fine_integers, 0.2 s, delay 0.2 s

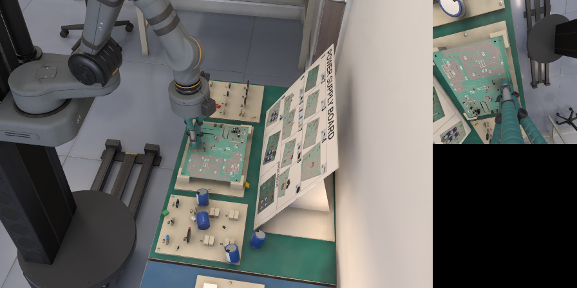R 467 -1 840, 5 2 -100, -87 -49 -5, 2. Base. Camera 655 -861 1775, -10 67 -73, 99 15 0
46669,-94,83980,-26748,15652,-531,190,0,0,0

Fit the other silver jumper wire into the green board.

46667,-91,84339,-26750,15650,-538,0,3,4,1
